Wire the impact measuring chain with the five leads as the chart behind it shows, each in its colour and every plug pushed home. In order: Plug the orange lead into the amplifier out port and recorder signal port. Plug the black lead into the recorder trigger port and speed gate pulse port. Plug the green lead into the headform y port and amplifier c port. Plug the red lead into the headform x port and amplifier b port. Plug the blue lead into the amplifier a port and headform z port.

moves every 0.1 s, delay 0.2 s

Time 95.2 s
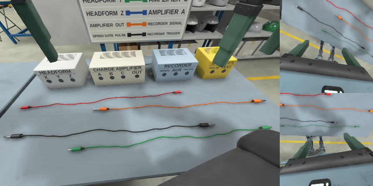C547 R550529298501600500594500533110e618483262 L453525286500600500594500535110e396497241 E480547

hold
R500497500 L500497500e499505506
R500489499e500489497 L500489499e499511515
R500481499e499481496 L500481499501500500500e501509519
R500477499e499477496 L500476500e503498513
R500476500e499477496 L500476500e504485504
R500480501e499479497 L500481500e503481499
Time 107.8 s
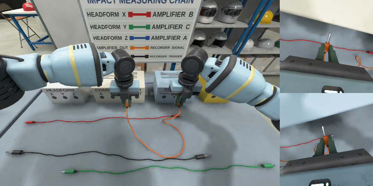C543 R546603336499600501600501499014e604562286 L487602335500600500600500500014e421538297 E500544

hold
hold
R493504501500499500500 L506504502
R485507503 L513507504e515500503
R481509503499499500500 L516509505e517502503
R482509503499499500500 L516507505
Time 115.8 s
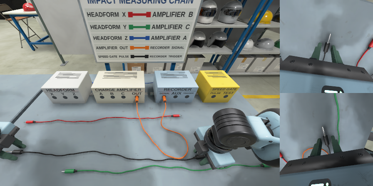C543 R557619285501600500515500401022e630567261 L385618290500600500502500600024e355547221 E500544

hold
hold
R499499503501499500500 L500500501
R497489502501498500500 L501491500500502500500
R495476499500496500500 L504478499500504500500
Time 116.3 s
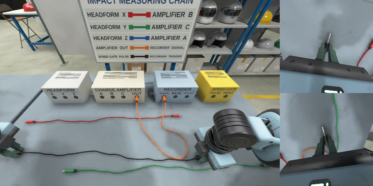C543 R557619284501600500515499401014e630567261 L385618289500600500502500600014e355547221 E500544

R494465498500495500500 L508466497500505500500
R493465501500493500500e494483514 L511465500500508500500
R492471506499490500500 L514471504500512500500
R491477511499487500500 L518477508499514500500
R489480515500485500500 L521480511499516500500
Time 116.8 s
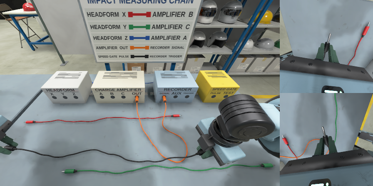C543 R555605285500600501525501403015e629562265 L389605289500600500512500599015e355546220 E500544

R489482517500485500500 L523482512500517500500
R488483518500485500500e487489516 L525483513500517500500e504488525
R488483518500485500500e488483515 L524483513500516500500
R489483518501485500500e487482514 L523483513500516500500
R490485516501487500500e490484511 L521486510500514500500
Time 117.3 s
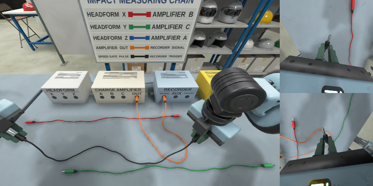C543 R549594293500600500551500414014e622557274 L401594295500600500541500591014e356542231 E500544

R491488513500490500500e491484509 L517488509500511500500
R494492509500493500500e496486505 L511492506500507499500
L505497503
L501499500500501500500
hold
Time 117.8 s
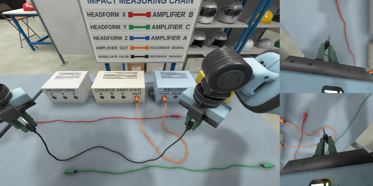C543 R545588300501600500566500425014e617548280 L410588300500600500559500581014e360537242 E500544

hold
L500501500
B500497500
B502492500
B503486500
B504481500
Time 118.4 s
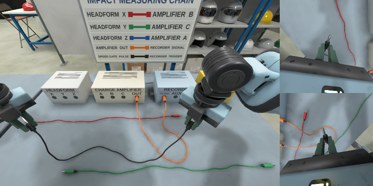C543 R545588300501600501566500425014e618548280 L410588300500600500559500580014e361537242 E500544

B505476500
B506471500
B507468500
B508466500
B508464501
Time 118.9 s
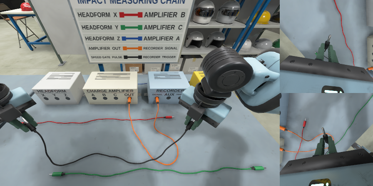C543 R545588300501600501566500425014e619548280 L410588300500600500559500580014e362537242 E500544

B508464501
B507465500
B507467500
B507470500
B506473500
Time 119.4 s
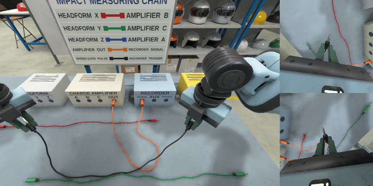C543 R544588300501600500566500425014e617548280 L410588300500600500559500580014e359537242 E500544

B504478500
B503483500
R499499499 B503489500
B502494500
hold
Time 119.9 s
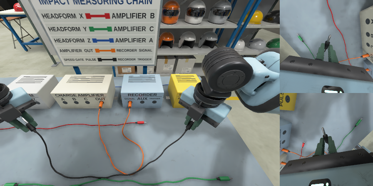C543 R544588300500600501566500425014e617548280 L410588300499600500559500580014e360537242 E500544

hold
hold
hold
hold
R503501503500497500500 L513501503500504500500
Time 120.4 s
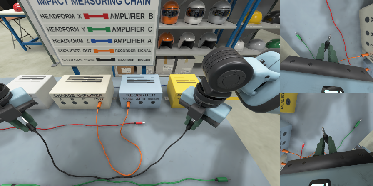C543 R545588300501600501566500425014e617548280 L410588300500600500559500580014e360537242 E500544

R505502507500493500500 L528502507500508500500
R508503510500489500500 L542503511500511500500
R509504512500487500500 L550503514500514500500
R509505512500487500500 L554503514500515499500e528488545
R509505512500487500500 L554503514500515499500e532489544
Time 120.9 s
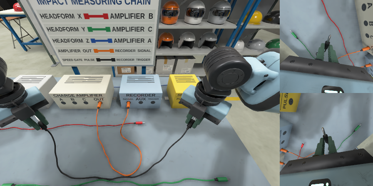C543 R547589303501600500575500434014e618549278 L423589303499600500569501572014e366534256 E500544

R508504511500486500500 L554504514500515499500e536492543
R508504510500486500500 L555504513500515499500e540493541
R508504510500486500500 L555505513501515500500
R509506511500486500500 L554506513501516500500
R511507514500486500500 L554507513500516499500
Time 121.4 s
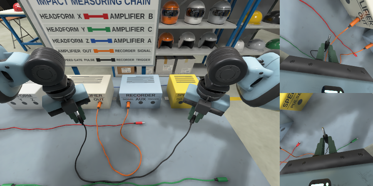C543 R552592309500600500589500455014e620550277 L453591311500600499587501550014e387529279 E500544

R513510516500486500500 L554508512500515499500e547503528
R513511515501486500500 L555509511500515500500e550503525
R511511513501486500500 L555509511501516500500e550504521
R509510511500486500500 L553510511501515499500e549507517
R507510512500487500500e500502500 L548510512500514499500e547509513
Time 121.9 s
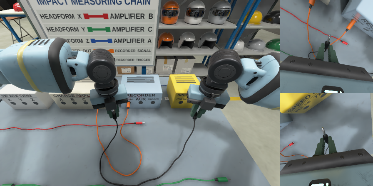C543 R558596317500600500598500480014e622552275 L482595317499600499598501522014e413531294 E500544

R506511514501490500500 L537511514500511500500
R505511516501493500500 L527511517501507500500
R504512516500496500500 L517512518501504499500
R503510517500498500500 L511510517500503499500
R501506511 L505506511
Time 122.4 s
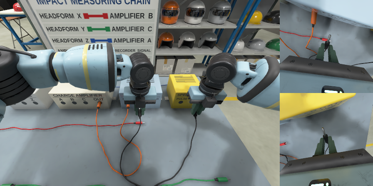C543 R561602323500600500600500498014e621553275 L502600324499600500600501503014e431535298 E500544

hold
R500500500
hold
hold
hold
